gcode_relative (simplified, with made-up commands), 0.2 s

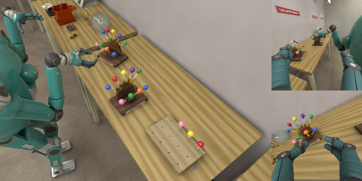R 492 -4 1028, 83 32 -45, 14 -91 -39, 40, tips 0 -29 145, 12 28 146, -12 28 147. L 230 354 1116, 53 -85 -7, -84 -51 -18, 126, tips 0 75 145, 12 -74 147, -12 -74 147. Base. Camera 368 -861 1690, 28 59 -76, 90 -43 0

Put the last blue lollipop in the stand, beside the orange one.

M2
